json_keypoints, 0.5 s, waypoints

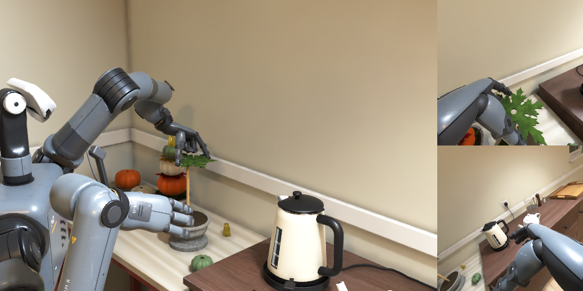R 360 -202 402, 12 84 -53, 97 -20 -10, 96, tips 17 -13 122, 29 106 123, 6 107 125, -18 107 121. L 477 442 295, 21 -36 -91, -85 -52 1, 66, tips 17 10 123, 28 -100 125, 6 -45 64, -14 -43 56. Base. Camera 355 -1151 833, 12 95 -29, 99 -13 1
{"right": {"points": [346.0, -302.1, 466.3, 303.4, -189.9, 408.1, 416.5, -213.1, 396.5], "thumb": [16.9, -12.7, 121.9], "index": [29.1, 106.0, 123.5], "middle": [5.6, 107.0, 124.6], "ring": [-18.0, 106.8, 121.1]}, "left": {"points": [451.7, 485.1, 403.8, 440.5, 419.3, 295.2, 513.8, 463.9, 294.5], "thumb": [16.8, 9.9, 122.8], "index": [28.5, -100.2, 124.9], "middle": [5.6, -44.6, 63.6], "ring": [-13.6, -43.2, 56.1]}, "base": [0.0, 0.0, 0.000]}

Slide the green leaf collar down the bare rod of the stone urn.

{"right": {"points": [346.2, -302.0, 466.4, 303.6, -189.9, 408.2, 416.7, -213.0, 396.7], "thumb": [16.8, -12.7, 121.9]}, "left": {"points": [450.6, 485.2, 408.9, 446.0, 423.2, 300.4, 506.6, 459.9, 299.9], "thumb": [16.7, -1.0, 125.9], "index": [27.3, -89.6, 126.9], "middle": [5.6, -44.6, 63.5], "ring": [-13.5, -43.3, 56.0]}}
